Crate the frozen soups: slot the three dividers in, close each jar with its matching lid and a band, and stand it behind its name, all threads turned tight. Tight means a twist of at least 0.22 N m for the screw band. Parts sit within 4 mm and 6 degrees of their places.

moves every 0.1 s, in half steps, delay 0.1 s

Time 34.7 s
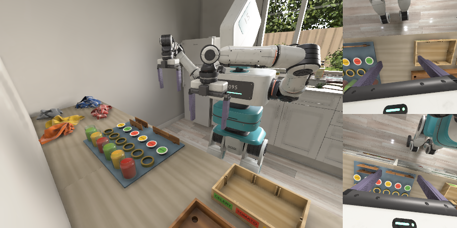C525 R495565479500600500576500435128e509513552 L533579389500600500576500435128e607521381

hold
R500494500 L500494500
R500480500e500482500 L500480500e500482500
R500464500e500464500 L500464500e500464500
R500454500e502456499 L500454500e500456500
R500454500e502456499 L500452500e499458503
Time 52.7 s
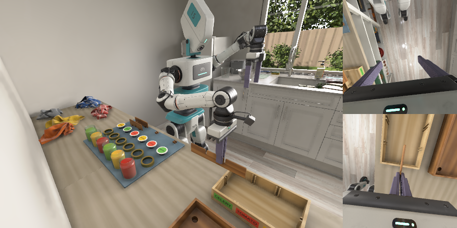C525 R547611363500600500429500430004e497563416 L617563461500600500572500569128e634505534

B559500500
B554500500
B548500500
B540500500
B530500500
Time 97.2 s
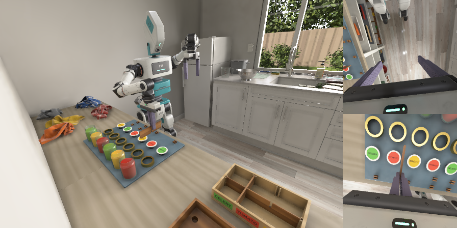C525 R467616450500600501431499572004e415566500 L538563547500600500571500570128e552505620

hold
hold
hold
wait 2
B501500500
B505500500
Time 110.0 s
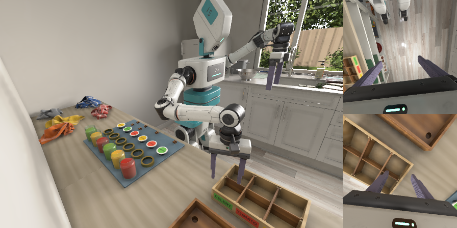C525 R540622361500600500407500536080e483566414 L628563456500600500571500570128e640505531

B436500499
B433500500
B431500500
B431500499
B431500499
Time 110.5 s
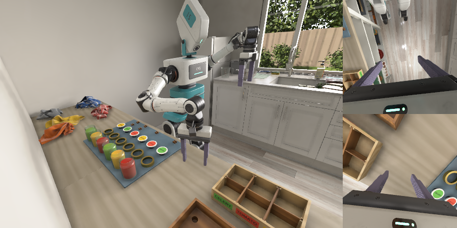C525 R513622387500600500407500536080e457566441 L602563482500600500571500570128e614505558

B432500499
B433500499
B435500499
B439500500
B443500500
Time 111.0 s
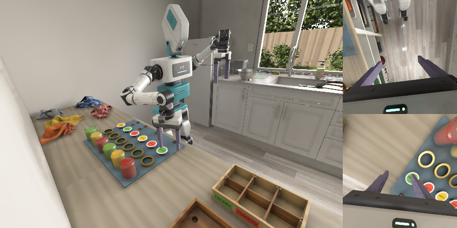C525 R486622414500600500407500536080e430566468 L575563509500600500571500570128e588505584

B448500500
B453500499
B459500499
B465500500
B472500500
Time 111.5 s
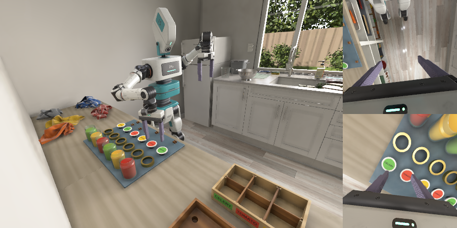C525 R467622433500600500407500536080e413566486 L556563528500600500572500570128e570505602

B479500500
B487500500
B494500500
hold
hold
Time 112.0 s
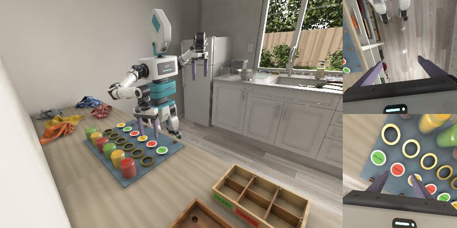C525 R461622439500600500407500536080e408566491 L550563533500600500572500570128e566505606

hold
hold
R504514494
R506530489
R506540489
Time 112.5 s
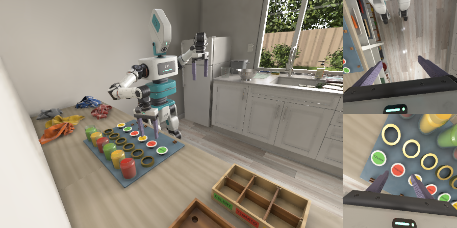C525 R462624438500600500407500536080e410567490 L551563533500600500572500570128e566505606

R505542491
R505536496
R502528499498500501476
R500516500
hold
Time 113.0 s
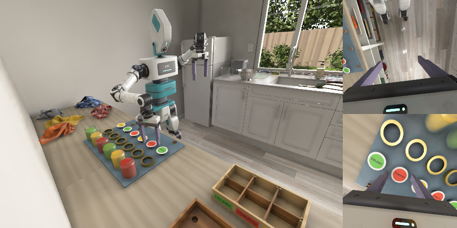C525 R463634437500600500407500536080e411570491 L551563533500600500572500570128e566505606

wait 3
R500500500500500500494
hold
hold
R498482501
R490462502
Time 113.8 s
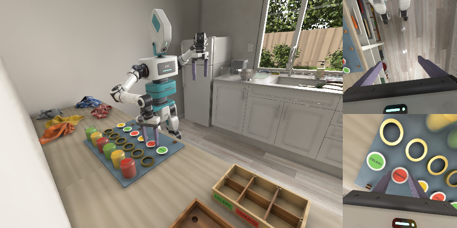C525 R463632437500600500407500536061e411570491 L551563533500600500572500570128e566505606

R459450510
R427446518502500499500
R402450524
R389456529
R383460531
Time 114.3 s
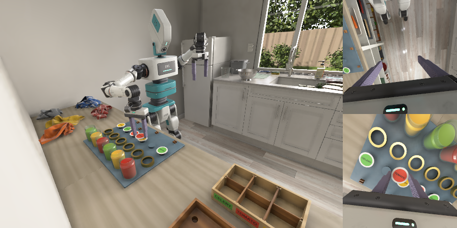C525 R442619441500600499407500536061e391560497 L551563533500600500572500570128e566505606

R382460529
R384458528
R386460528
R391474528
R401488526
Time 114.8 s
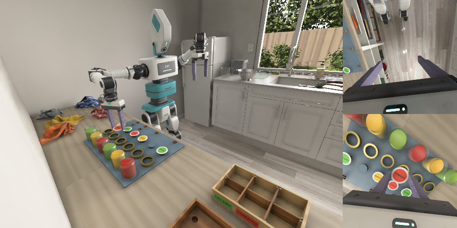C525 R410609449500600500407500536061e371537514 L551563533500600500572500570128e566505606

R426494519e476466542
R452498510e486486525
R478500504
hold
hold
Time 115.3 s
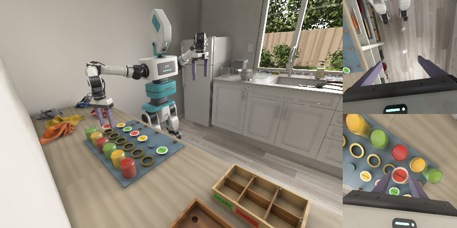C525 R398608452500600500407500536061e367531520 L551563533500600500572500570128e566505606

hold
R495502481
R490502459
R487504434
R484506422498500501500
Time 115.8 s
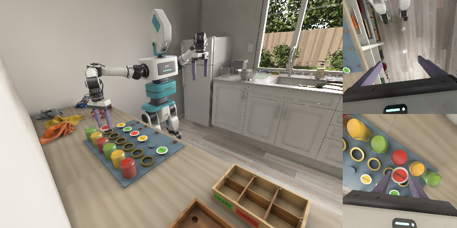C525 R396608444501600501407500536061e371537514 L551563533500600500572500570128e566505606

R488514436
R490520459
R494522479
R500520494498500501512
R500514500
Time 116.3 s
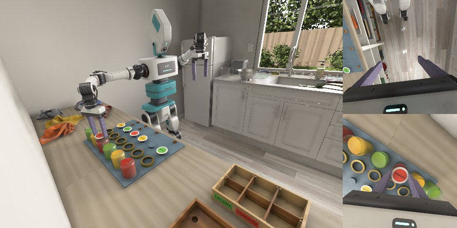C525 R394614434500600500407500536064e376546507 L551563533500600500572500570128e566505606

hold
hold
R500500500
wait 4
R500484500
R502468506
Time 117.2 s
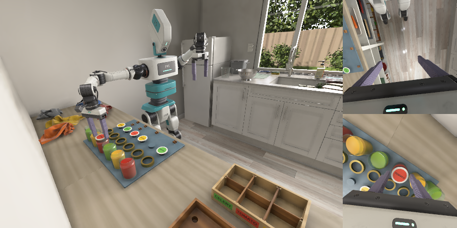C525 R394614434500600500407500536073e376546507 L551563533500600500572500570128e566505606

R514462529500496500500
R524464555500492500507
R532486582500490500500
R540512601502488499500e464440561
R542530606502486499500e470454559
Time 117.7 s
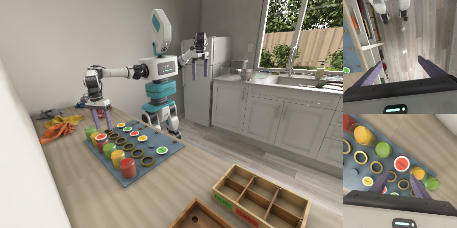C525 R400607448499600499405500530079e368532518 L551563533500600500572500570128e566505606

R540542602502486499500
R539552599502488499500
R539556594502488499500
R534552586501488497500
R529546573501490497500
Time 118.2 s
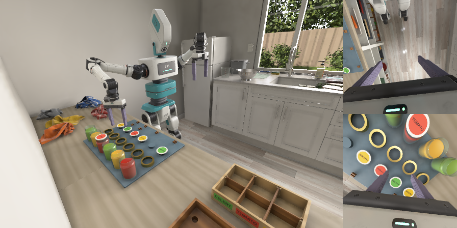C525 R411620475499600499402499518080e365524529 L551563533500600500572500570128e566505606

R520534552502492499500
R512520532502494499500
R506508515
hold
R500500500
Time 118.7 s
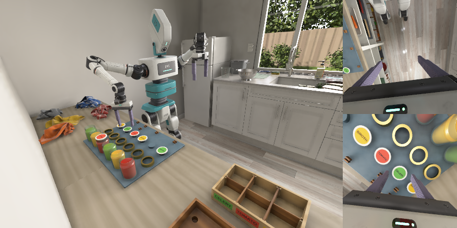C525 R415626486500600500401500513080e365523529 L551563533500600500572500570128e566505606

hold
hold
hold
R500510500
R500520500
R500524500
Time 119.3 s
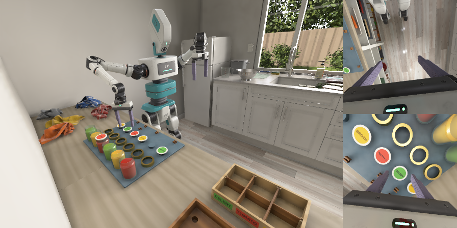C525 R415629486500600500401500513080e365524528 L551563533500600500572500570128e566505606

R502524499
R500522500
R500518500500500500477
R500510500
R500504500
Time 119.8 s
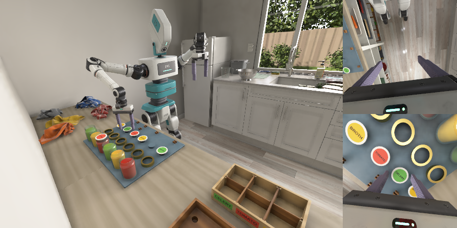C525 R415633486500600500401500513072e366525526 L551563533500600500572500570128e566505606

R500502500
hold
hold
R500502500500500500495
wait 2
R498482501
R489462500e491488525
R457444500e486474551
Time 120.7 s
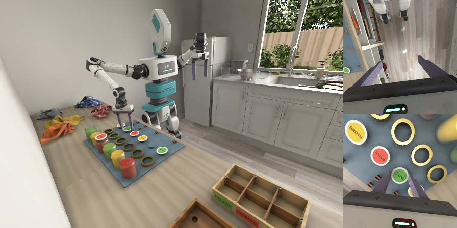C525 R414631486500600500401500513060e365524528 L551563533500600500572500570128e566505606

R425438501e485462570
R401438500e487462581
R388442499e488472580
R382446499e491484570
R382450501e493492559
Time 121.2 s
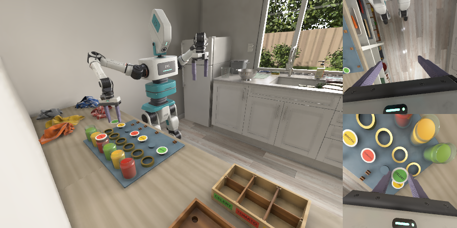C525 R390614485501600500401501513060e361516550 L551563533500600500572500570128e566505606

R387466502e495500541
R395484501e495506526
R420494499e496506512
R448498499e497504503
R477500501e498502501
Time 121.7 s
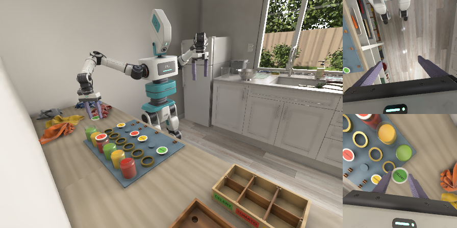C525 R362608485501600500401501513060e359517557 L551563533500600500572500570128e566505606

R494500500
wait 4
R502500499
hold
hold
hold
R501502480
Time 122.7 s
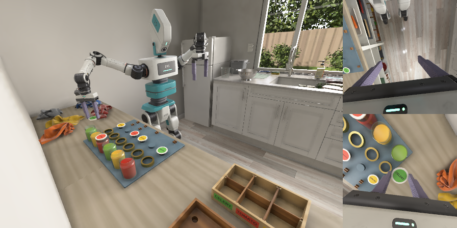C525 R362608485500600500401500513060e359517557 L551563533500600500572500570128e566505606

R503502458
R504504434
R503506419
R502512433
R502520456
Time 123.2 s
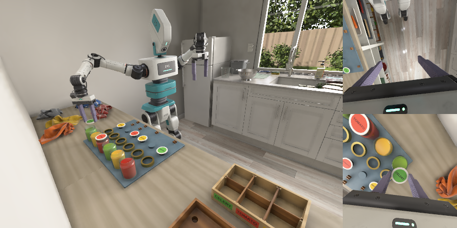C525 R362610469501600501401500513060e360522541 L551563533500600500572500570128e566505606

R501522480
R500520496498500501512
R500514500
R500506500
hold
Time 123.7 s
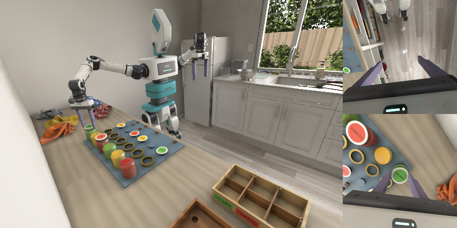C525 R362614466500600500401500513062e361523538 L551563533500600500572500570128e566505606

hold
hold
hold
R500486500
R503470503
R519462521500492500500e497488525
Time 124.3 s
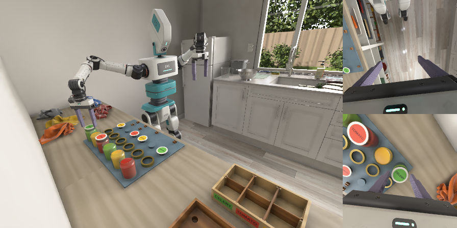C525 R363611466500600500401500513072e361522539 L551563533500600500572500570128e566505606

R539464538501484502507e496482538
R559484556501474502500e495480547
R573508570502468499500
R577528575501466497500
R576540573501466497500
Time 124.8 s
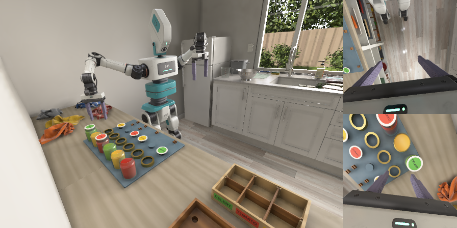C525 R379609482499600500401499488079e360517551 L551563533500600500572500570128e566505606

R570552569502466499500
R566558564502468499500e497506508
R559556556501472497500
R548546546499476498500
R532532532500482500500
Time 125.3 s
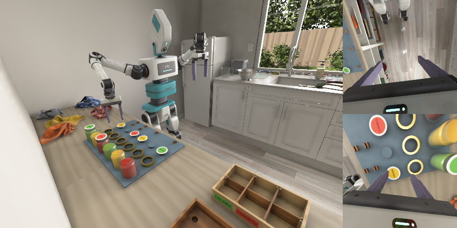C525 R396623499500600499408499460079e359518553 L551563533500600500572500570128e566505606

R521520520502490499500
R510510509
R503504503500498500500
hold
hold
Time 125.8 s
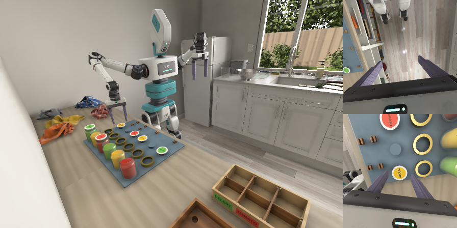C525 R399626502499600500411499455079e360518551 L551563533500600500572500570128e566505606

R500510500
R501520502
R501522502
R498522501
R500522500
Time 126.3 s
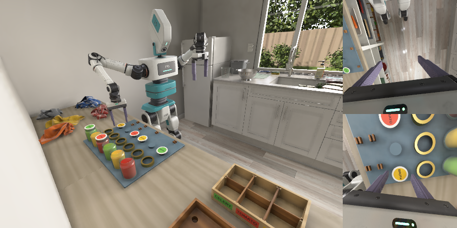C525 R399631502500600500411500455079e360519548 L551563533500600500572500570128e566505606

R500518500500500500477
R499512498
hold
hold
hold
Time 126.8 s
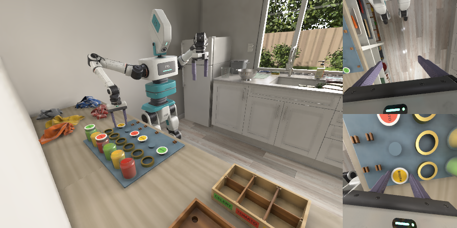C525 R399634502500600500411500455061e360520546 L551563533500600500572500570128e566505606

hold
hold
R500500500500500500494
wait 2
R499482498
R493460494e496494527
R477440475e496494534
R458430452e499494526
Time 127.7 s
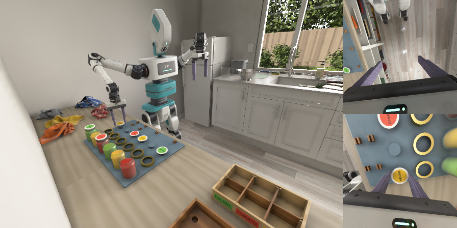C525 R395624498500600500411499455061e359518551 L551563533500600500572500570128e566505606

R443426437502500499500e500498511
R436428424e500504494
R429440418e499510477
R426454415e500516461
R426474415
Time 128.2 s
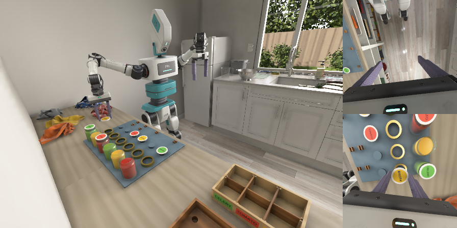C525 R377607476501600501411501455061e359520548 L551563533500600500572500570128e566505606

R431494422
R449506443
R469508465
R484506487
R495504498
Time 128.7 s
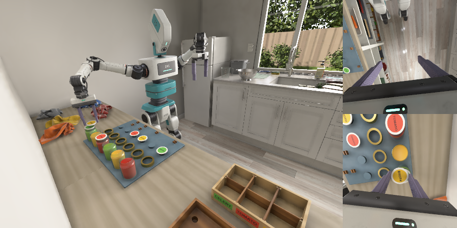C525 R367608465500600501411501455061e360524538 L551563533500600500572500570128e566505606

hold
R500500500
R503500497
R511500485
R524502467
R539504446
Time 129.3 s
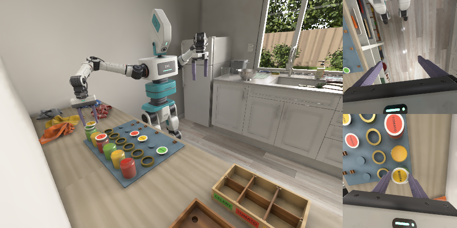C525 R368608463500600500411500455061e361526535 L551563533500600500572500570128e566505606

R550506435
R541514445
R525520464
R510522483
R504520494497500499512
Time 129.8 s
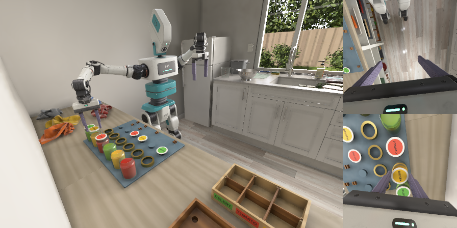C525 R378612450500600501411500455061e366532522 L551563533500600500572500570128e566505606

R500514500
R500506500500500500500
hold
hold
hold
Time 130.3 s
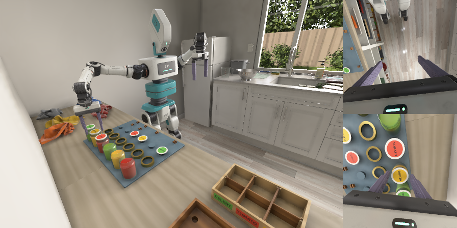C525 R378614449500600500411500455073e366532522 L551563533500600500572500570128e566505606

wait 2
R500484500
R505468502e496502506
R530462512500494500500
R558466522500488500507
R583488532500484500500
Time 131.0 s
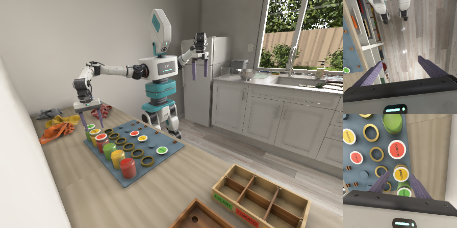C525 R383608451500600500412500452073e365531524 L551563533500600500572500570128e566505606

R601512538500482500500
R605528538500480500500
R603540537502478499500
R600550536502480499500
R595556534501480497500
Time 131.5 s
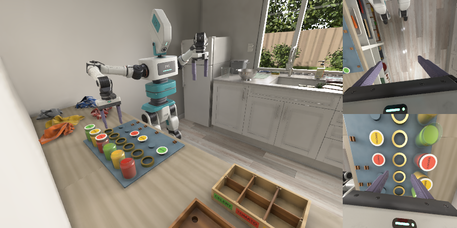C525 R413615462499600500424499435080e367533520 L551563533500600500572500570128e566505606

R585554531501482497500
R570546526500484500500
R552532518499488498500
R533520513499494498500
R515508505
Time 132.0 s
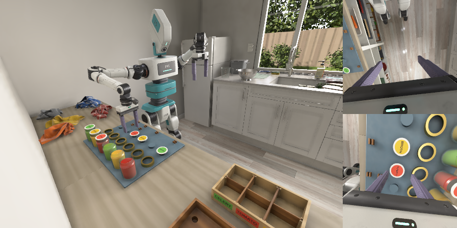C525 R430626469500600500432500426080e372540512 L551563533500600500572500570128e566505606

hold
R500500500
R500500500502498499500
hold
R500500500500500500500
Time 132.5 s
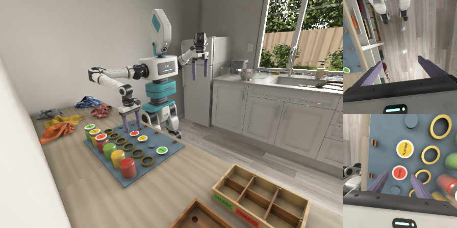C525 R431626469500600500433500425080e372541512 L551563533500600500572500570128e566505606

hold
hold
R500510500
R500518500
R500524500
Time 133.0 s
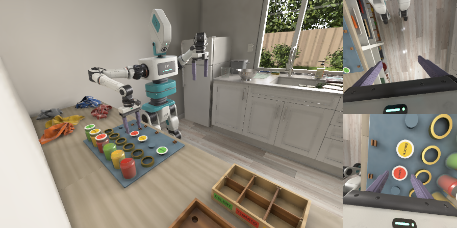C525 R431628469500600500433500426080e372541511 L551563533500600500572500570128e566505606

R500524500
R500522500
R500518500500500500477
R500512500
hold
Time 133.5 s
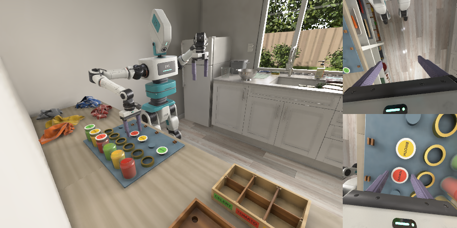C525 R431634469500600500433500426061e373542510 L551563533500600500572500570128e566505606

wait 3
R500500500500500500494
hold
hold
R498484501
R494466496
R480446482
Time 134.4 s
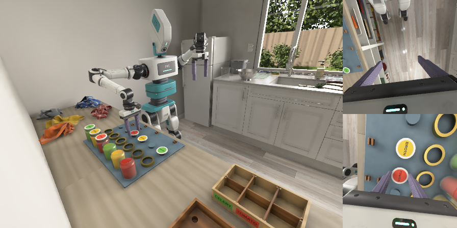C525 R430630469500600500433500426061e372541511 L551563533500600500572500570128e566505606

R463432465
R447430452e486490518
R434432442
R428436436
R424444433
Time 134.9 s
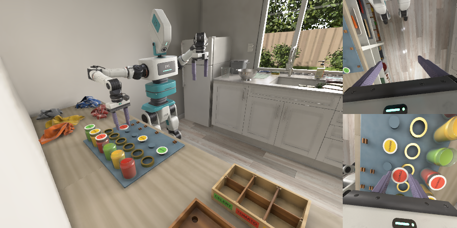C525 R415611455501600501433501426061e370538515 L551563533500600500572500570128e566505606

R420466428
R417490425
R422500427
R430502437
R450502455
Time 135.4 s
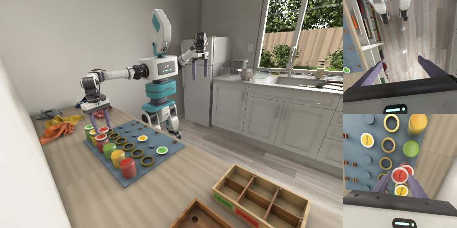C525 R394607436501600501433502426061e375545508 L551563533500600500572500570128e566505606

R469502471
R485500484
hold
R500500500498500501500
hold
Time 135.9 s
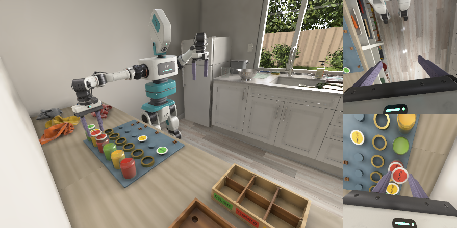C525 R390607432500600500433500425061e377547506 L551563533500600500572500570128e566505606

hold
B501500500
B508500500
B520500500
R503502497 B534500500
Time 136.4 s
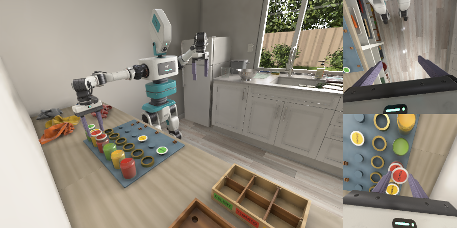C525 R392606430501600499433500426061e380547503 L553563531500600500572500570128e569505604

B546500499
B554500499
B558500499
B559500500
B556500500
